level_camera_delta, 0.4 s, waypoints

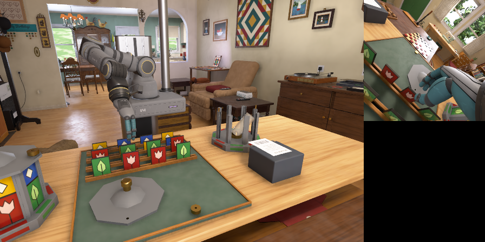R -166 253 625, 1 100 1, 38 0 -92, 18, tips 13 24 105, 18 54 105, 4 55 105. Base. Camera 381, -1 32 95, 100 2 0

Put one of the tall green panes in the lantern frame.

R420518457500501502499t500500500i500500500m500500500 B500500500
